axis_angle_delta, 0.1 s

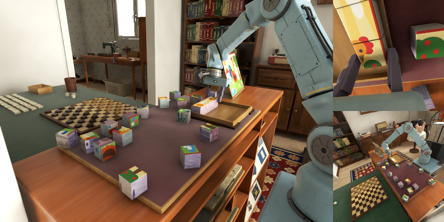R 518 -238 56, 0 27 -96, 100 1 0, 46. Base. Camera 125 559 309, 58 -74 -34, -78 -62 0

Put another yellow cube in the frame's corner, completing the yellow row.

position: -0.1 0.1 1.9; rotation: -0.07 -0.88 0.47 0.1
base: 0.0 0.0 0.0
